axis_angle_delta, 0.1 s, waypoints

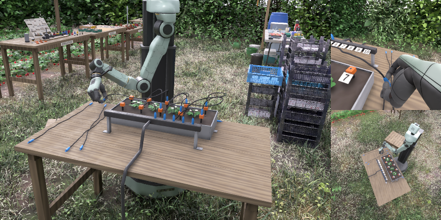R 332 -421 867, 27 38 -89, 83 -55 2, 0, tips 22 43 127, 25 67 130, 8 54 76, -14 51 68. Base. Camera 2024 -427 1507, -90 21 -38, 21 98 3

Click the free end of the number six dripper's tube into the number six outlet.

position: 5.3 0.6 4.8; rotation: 0.70 -0.46 0.55 16.4; gripper: 0.0; thumb: 0.4 2.1 -1.2; index: 0.5 -2.2 -1.5; middle: 0.0 0.0 0.0; ring: 0.0 0.0 0.0
base: 0.1 0.0 0.1
